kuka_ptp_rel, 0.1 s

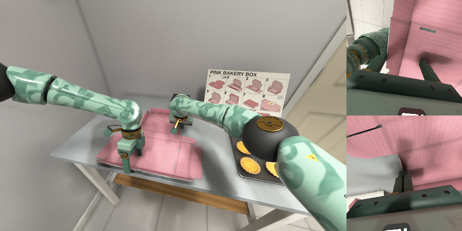R joints 103 -14 -113 42 105 -73 81, 671 68 22, 42 0 -91, -1 100 0, 2. L joints -52 140 44 112 137 -78 -14, 420 226 27, -28 0 -96, 96 0 -28, 84. Torso joints 230. Base. Head 12 37. Camera 196 17 457, 78 16 -60, 20 -98 0

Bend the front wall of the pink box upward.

R: PTP_REL {A1 0.36, A2 0.50, A3 -0.34, A4 1.28, A5 -0.47, A6 0.26, A7 1.10}
R: GRIP(3.4)
L: PTP_REL {A1 4.12, A2 -2.81, A3 -1.10, A4 8.05, A5 -10.01, A6 5.83, A7 4.75}
L: GRIP(94.5)
